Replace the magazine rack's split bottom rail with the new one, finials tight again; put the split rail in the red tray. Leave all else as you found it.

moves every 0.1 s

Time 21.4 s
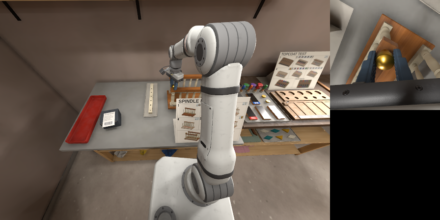C552 R516625396500600500432500574026e531528312

R500500500501445500500
R500500500500445500500
R500500500500448500500
R500500500500467500500
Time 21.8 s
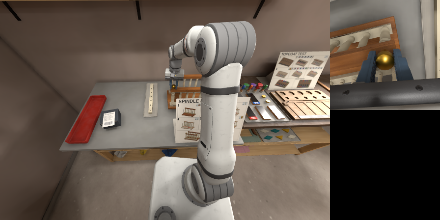C552 R516625396501600500400501506026e531528312

hold
hold
hold
R500500500500523500510
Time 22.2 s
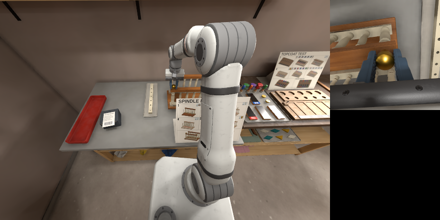C552 R516625396501600500400501506027e531528312

R500500500500546500500
R500500500500555500500
R500500500500556500500
R500500500500556500500
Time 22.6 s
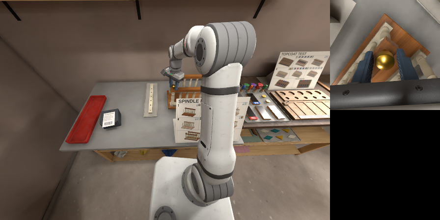C552 R516625396500600500436500577037e531528312

R500500500500555500500
R500500500500555500500
R500500500500555500500
R500499499500555500500
